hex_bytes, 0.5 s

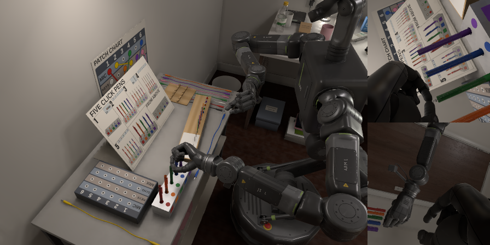R 178 681 765, -87 22 -44, 37 -28 -88, 4, tips 15 33 124, 16 61 125, 6 43 75, -10 40 66, -21 39 60. L -48 751 566, -93 34 -12, 13 0 -99, 0, tips 18 -37 106, 19 -52 108, 7 -43 69, -9 -41 61, -21 -40 55. Base. Camera 1695, 0 70 71, 100 0 0

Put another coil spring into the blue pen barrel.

800800800800800800F488008008008008008008008008008008008008008008007F67FE7FE800800800F478028327FF7F379C8008017FF82C8018018167FD80D827800800800
